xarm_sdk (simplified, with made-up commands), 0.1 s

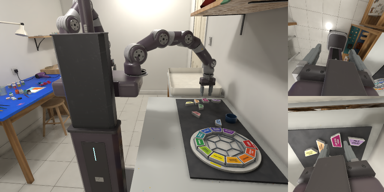R 315 -645 888, 0 1 -100, 15 -99 -1, 49. L 346 70 1022, 0 0 -100, 0 -100 0, 94. Base. Camera -816 -338 1342, 92 11 -38, 11 -99 -4
right.set_servo_cartesian([315.0, -645.5, 888.5, -179.5, 0.0, 8.5])
right.set_gripper_position(440)
left.set_servo_cartesian([345.5, 70.5, 1021.9, -180.0, 0.1, 0.0])
left.set_gripper_position(850)
base.move(0.0, 0.0, 0.0)

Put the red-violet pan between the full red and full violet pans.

right.set_servo_cartesian([313.1, -645.3, 889.2, -179.5, 0.0, 8.4])
left.set_servo_cartesian([343.3, 70.8, 1022.7, -180.0, 0.1, 0.0])
